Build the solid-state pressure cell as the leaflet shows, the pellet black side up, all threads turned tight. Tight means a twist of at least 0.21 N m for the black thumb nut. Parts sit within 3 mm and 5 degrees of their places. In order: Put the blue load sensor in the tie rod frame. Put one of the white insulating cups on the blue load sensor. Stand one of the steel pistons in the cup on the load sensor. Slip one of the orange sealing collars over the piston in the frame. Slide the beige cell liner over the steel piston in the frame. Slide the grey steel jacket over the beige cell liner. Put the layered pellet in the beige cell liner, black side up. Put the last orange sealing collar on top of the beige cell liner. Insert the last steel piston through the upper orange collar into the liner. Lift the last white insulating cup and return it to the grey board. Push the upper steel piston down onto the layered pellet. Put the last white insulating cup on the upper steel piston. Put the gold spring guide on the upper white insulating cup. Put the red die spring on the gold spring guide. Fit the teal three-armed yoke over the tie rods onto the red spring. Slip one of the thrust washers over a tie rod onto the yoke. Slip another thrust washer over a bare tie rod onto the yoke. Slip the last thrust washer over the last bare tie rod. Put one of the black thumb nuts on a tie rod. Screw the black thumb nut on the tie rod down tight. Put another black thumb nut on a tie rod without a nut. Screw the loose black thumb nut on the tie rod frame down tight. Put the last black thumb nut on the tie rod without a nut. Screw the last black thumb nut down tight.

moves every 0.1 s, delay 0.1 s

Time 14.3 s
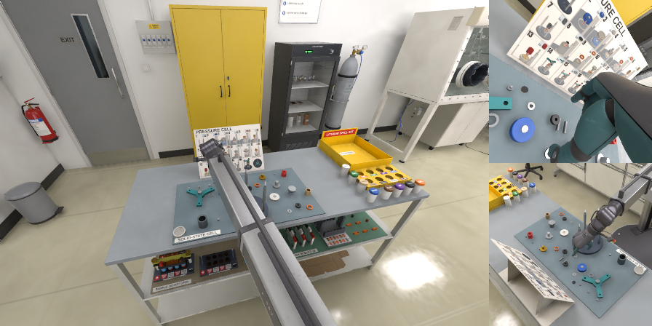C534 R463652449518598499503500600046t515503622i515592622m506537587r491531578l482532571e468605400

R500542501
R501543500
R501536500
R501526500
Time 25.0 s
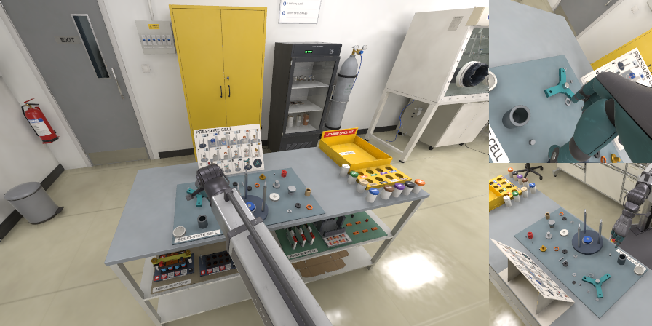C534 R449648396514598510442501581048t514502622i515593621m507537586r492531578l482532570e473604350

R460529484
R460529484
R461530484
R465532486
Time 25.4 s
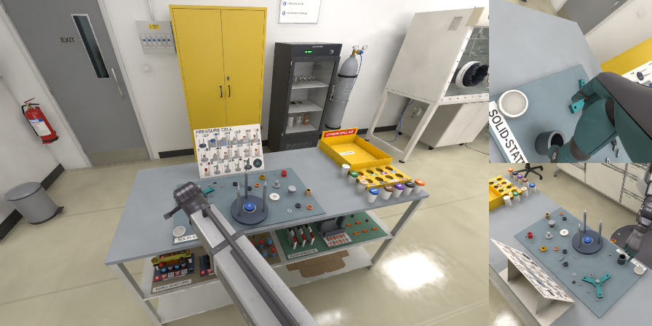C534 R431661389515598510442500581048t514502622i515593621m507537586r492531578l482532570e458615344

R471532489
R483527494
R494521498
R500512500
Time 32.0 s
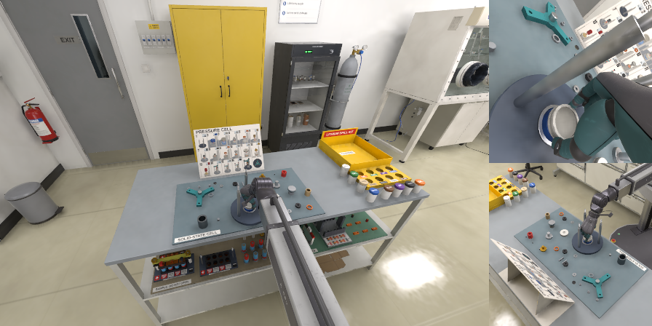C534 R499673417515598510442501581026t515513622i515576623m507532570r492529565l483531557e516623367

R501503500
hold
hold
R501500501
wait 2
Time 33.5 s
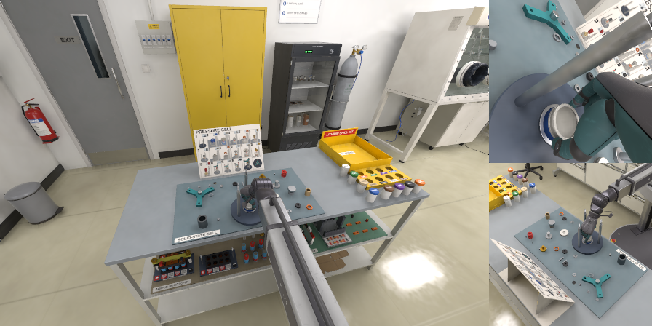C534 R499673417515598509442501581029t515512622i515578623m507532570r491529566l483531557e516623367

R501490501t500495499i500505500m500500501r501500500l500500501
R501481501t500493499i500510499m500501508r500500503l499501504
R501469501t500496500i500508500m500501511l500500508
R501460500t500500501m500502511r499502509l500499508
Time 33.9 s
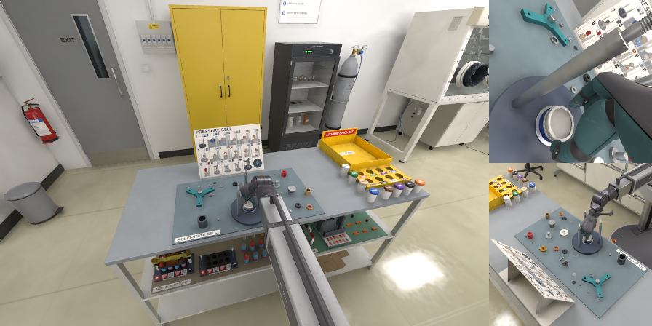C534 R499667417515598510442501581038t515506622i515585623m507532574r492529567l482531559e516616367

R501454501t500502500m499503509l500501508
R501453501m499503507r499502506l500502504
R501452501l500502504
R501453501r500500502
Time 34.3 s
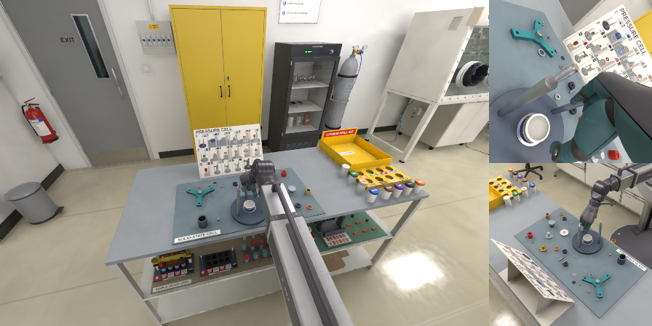C534 R499647417515598510442501581039t515507622i515588622m506535585r491531576l482532567e516599368

R501456501
R501460501r500500501
R501469501l500500501
R501480501l500500501
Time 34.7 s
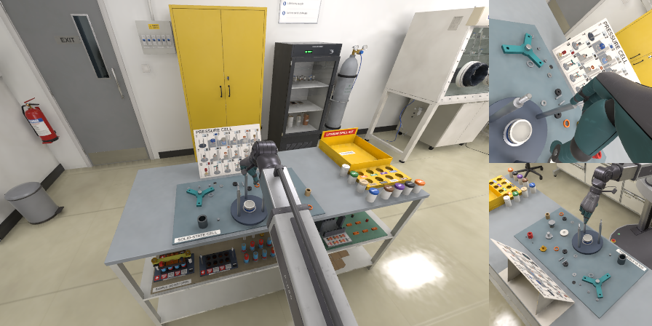C534 R499628417515598510442501581039t515507622i515588622m506536586r491531578l482532569e516585369

R501490501
Rl500500501
hold
hold
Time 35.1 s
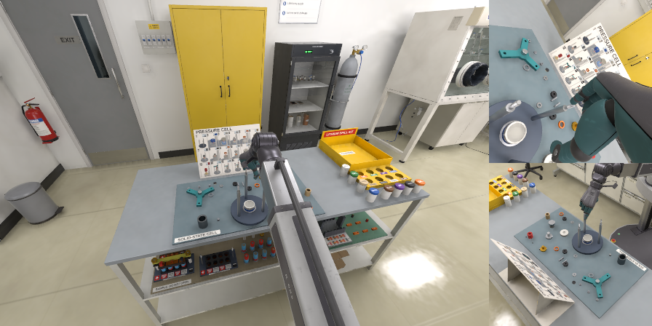C534 R499625417515598509442501581039t515507622i515588622m506536586r491531578l482532570e516582369

hold
hold
R501501501
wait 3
R508506507t500502500i500497500
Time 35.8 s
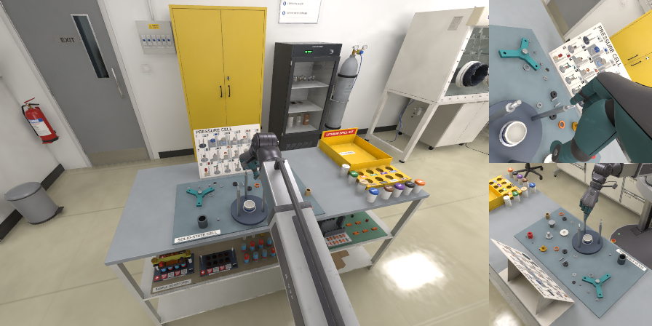C534 R499625417515598509442501581039t515507622i515588622m506536586r491531578l482532570e516583369

R516513516t500506500i500493500
R524520524t500509500i500491500
R529525530500500501500t500509500i500491500
R532527533t500507500
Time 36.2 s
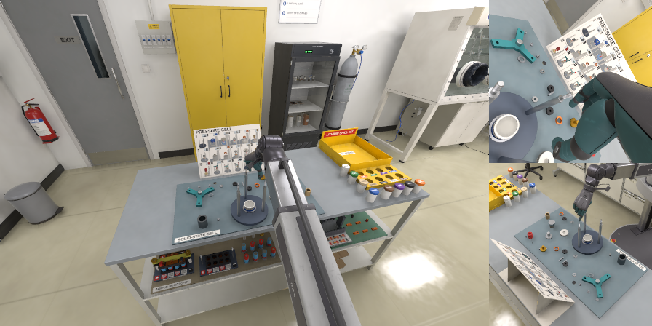C534 R508633427514599509442501581027t515515622i515579623m506536586r491531578l482532570e523589378

R532527533t500501500i500497500
R532527532t500497500i500493500m500500499r500500498l501500500
R531527532t500495500i499499500m500500501r500500499l501500501
R532527532t500499500
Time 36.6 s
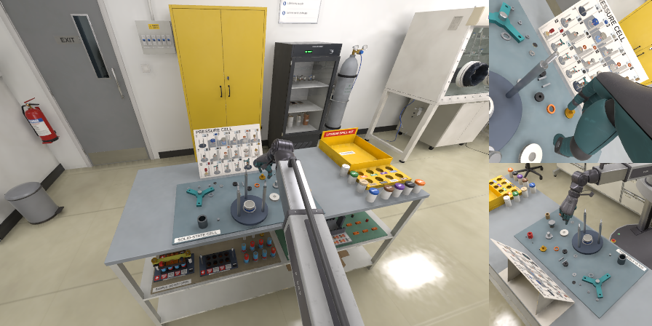C534 R521645441514599509442501581024t515515622i515573623m506536586r491531578l482532570e535599391

R532527533t501503500i500503500
R531528532t500504500
R529528531501500500500t500501500i500499500
R527531528t500505499i500494500m500500498r500499498l500500499
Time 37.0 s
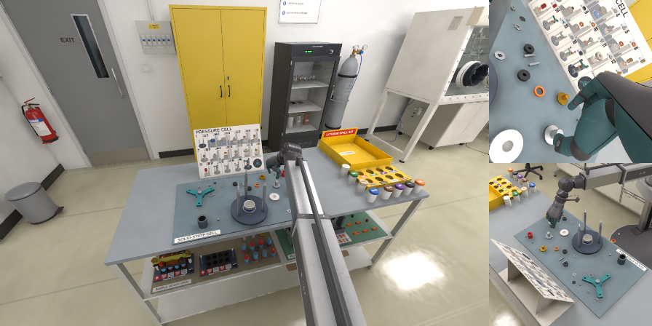C534 R534657455514599509442501581023t515518622i515575623m506536587r491531578l482532570e546609405

R523531523t500502500i499500500m500500499r500500499l500501501
R514527513t500505499i500498500l500501500
R506520505t500500501i500503500m500500501l500501501
R501511501i500502500
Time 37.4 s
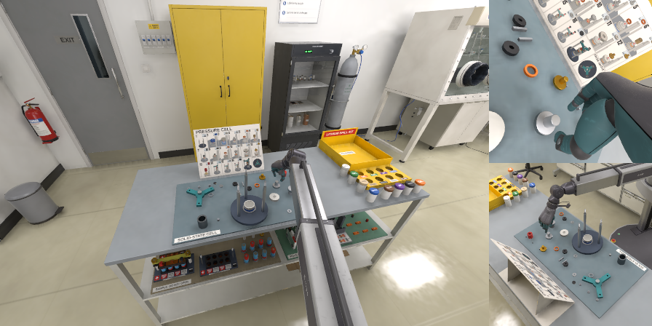C534 R541669461514599510442500581018t515521621i515573623m506536586r491531578l482533570e552620411

R500503500
Rt500499500l501500501
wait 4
R500499500
hold
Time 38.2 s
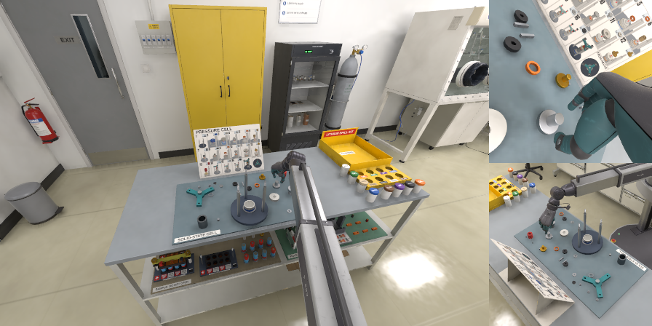C534 R540670461514599510442500581021t515519622i515575623m506536587r491532578l482532570e551620411

hold
hold
R499506501t500504500i500498500
R498512501500499500500t500506500i500497500
R499514501i500497500
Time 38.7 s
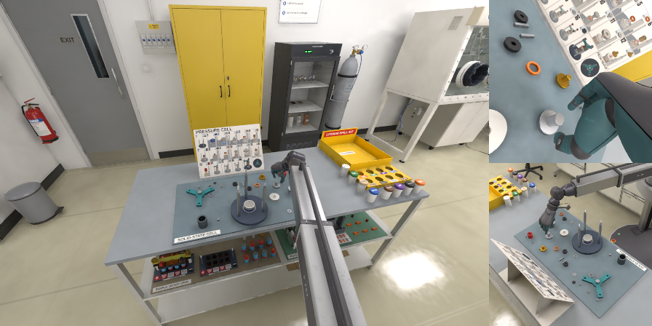C534 R540672461514599510442500581019t515521622i515574623m506536587r491532578l482532570e551622411

R500513501t500505500i500497500
R500510501t500504500i500497500
R501506500t500504500i500497500
R501503500t500504500i500497500
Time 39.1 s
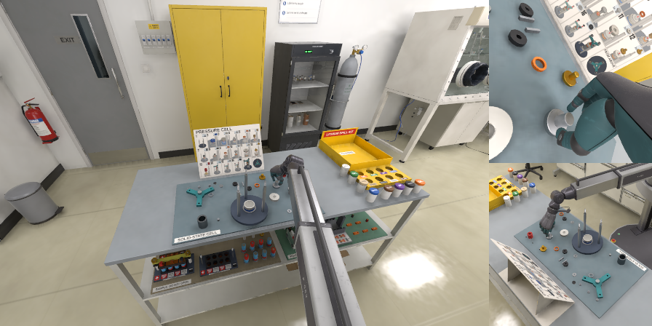C534 R540677462514598510441500581010t515527622i515570623m506536587r491532578l482532570e551626412

Rt500504500i500497500
Rt500505500i500497500
Rt500505500i500496500
Rt500505500i500495500
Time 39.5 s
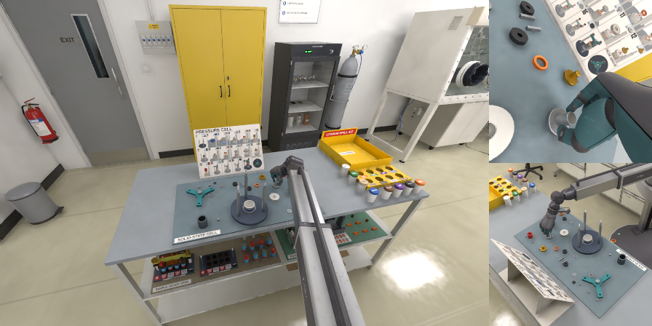C534 R540677462514598510441500581005t515532622i515567623m506536587r491532578l482532570e551627412

Rt500500499i501495499
Rt500502499i500498500
Rt501508497i501492499m500500498r500499498l501500499
Rt502515495i502487497m500498496r500499496l501499496
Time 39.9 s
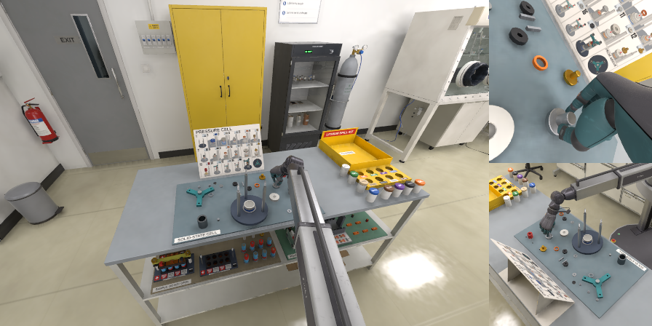C534 R540677462514598510441500581002t515533622i516564623m506536587r491531578l482532570e551627412

Rt501516494i502485496l502499496
Rt501516494i502485496m500498496r500499496l502499496
Rm501498496r500499496l502500496
R500497500t502516494m501498496r500499496l501499496
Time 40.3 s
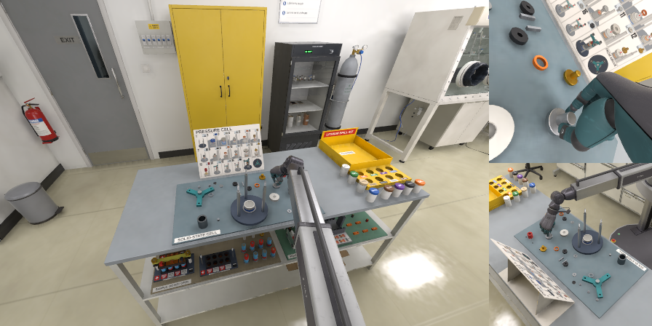C534 R540677462514598510441500581000t515534622i516563622m506534582r492530574l483531565e551627412

R499488498m501499496r500499496l501499496
R496477495m500499496r500499496l500499496
R489468487m500499496r500499496
R482462479m500499496r500499496l500500498
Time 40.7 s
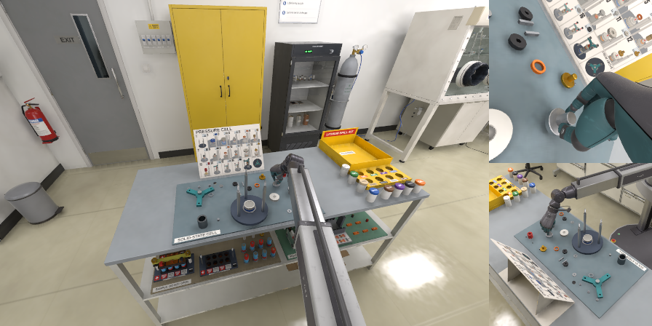C534 R538671460514598510441500581000t515534622i516563622m507532578r492529570l483530560e549619409

R478461474m500499496r500499496l501501498
R475464471
R474466470500501500500m500500497r500500496l500501498
R474467471
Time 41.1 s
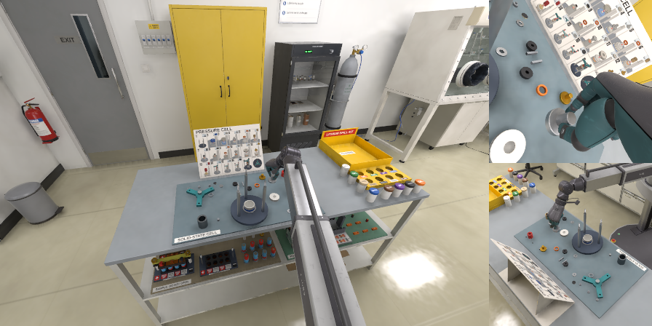C534 R528654448514598510441500581000t515534622i516563622m507531574r492528567l484531557e539606396

R475466471
R474466471m500501498r500501498
R474467471
R474468471
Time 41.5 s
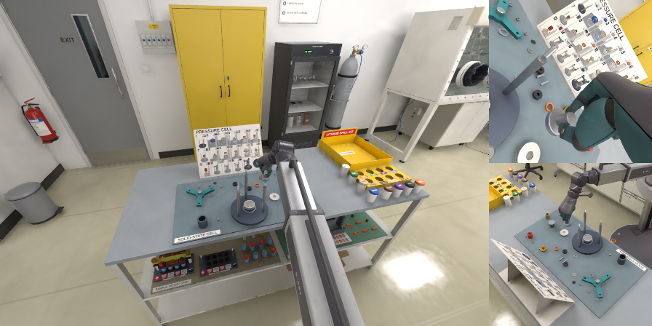C534 R516640435515598510442500581000t515534622i516563622m507532571r492529564l483531556e529594384

R474469470
R474474469
R474490471
R477508475
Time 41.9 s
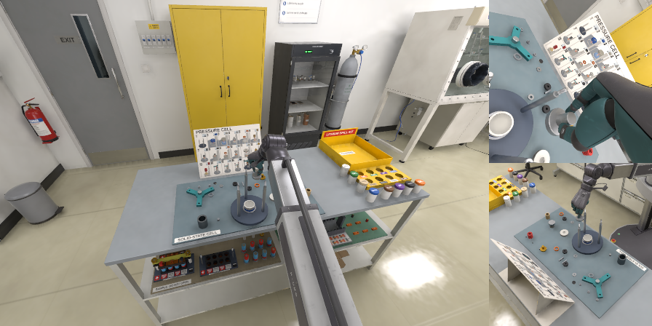C534 R505628422515598511442500581000t515534622i516563622m507533570r492529564l483531556e520586371

R487525485
R497537495
R501543500
R501543500
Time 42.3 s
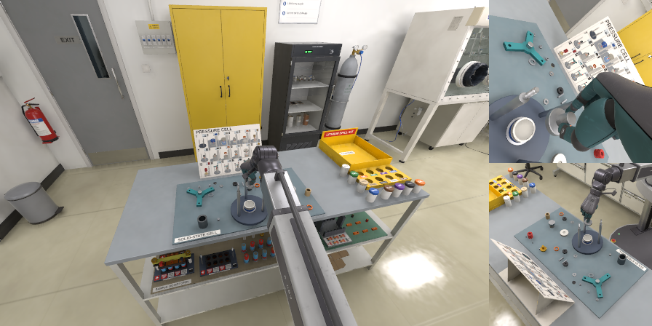C534 R500641416515598510442500581000t515534622i516563622m507533570r492529564l483531556e517598367

R501542500
R501540500
R501531501
R501522501
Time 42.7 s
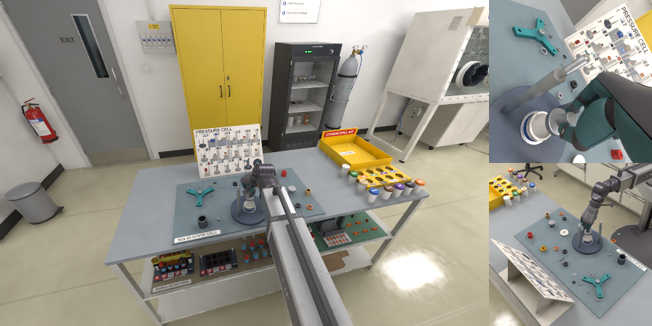C534 R499659416514598510442500581000t515534622i516563622m507533570r492529564l483531556e517613366

R501510500
hold
R501499500t503516494m500500499l501500501
hold
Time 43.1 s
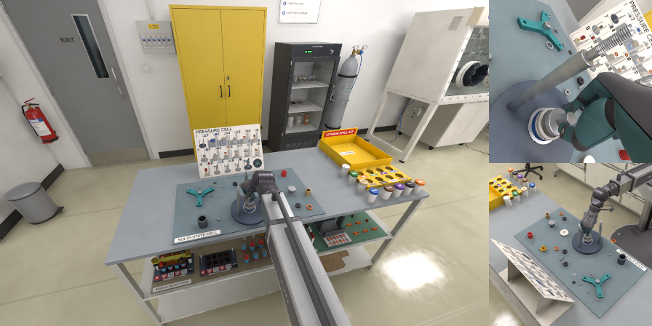C534 R499663416514598510442500581000t515534622i516563622m507533570r492529564l483531556e517615366

hold
R501501500
R501504500499500501500
R501505501
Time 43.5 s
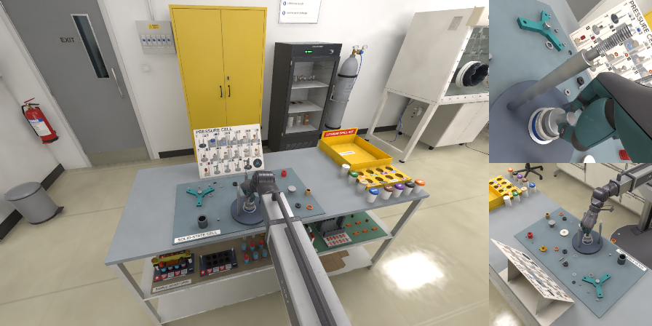C534 R499664416514598510442500581000t515534622i516563622m507533570r492529564l483531556e517616366

R501505501
R501505500
R501504500
hold
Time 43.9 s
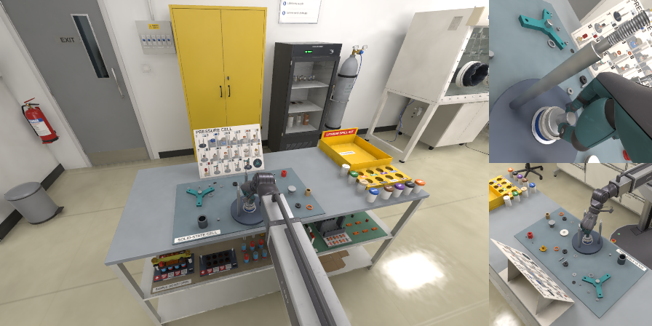C534 R499666416514599509442500581000t515534622i516563622m507533570r492529564l483531556e517617366

R501499501
hold
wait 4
Rt502512496i502488498
Rt501505498i501496499
